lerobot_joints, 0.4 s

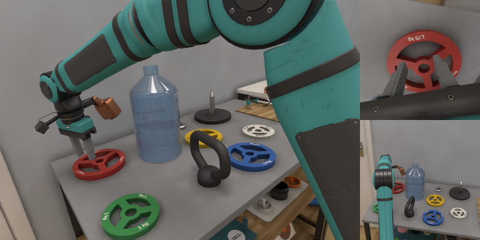R joints -42 22 88 -5 70 87, 669 519 69, 7 -6 -100, 69 72 0, 46. Base. Camera -13 358 394, 91 -20 -35, -24 -97 -7
{"j1.pos": -41.9, "j2.pos": 21.6, "j3.pos": 87.8, "j4.pos": -5.5, "j5.pos": 69.8, "j6.pos": 87.4, "grip.pos": 42, "forward.pos": 0.0, "left.pos": 0.0, "turn_left.pos": 0.0}

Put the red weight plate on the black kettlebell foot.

{"j1.pos": -41.9, "j2.pos": 22.8, "j3.pos": 89.3, "j4.pos": -5.3, "j5.pos": 67.6, "j6.pos": 87.5, "grip.pos": 42, "forward.pos": 0.2, "left.pos": 0.0, "turn_left.pos": 0.0}
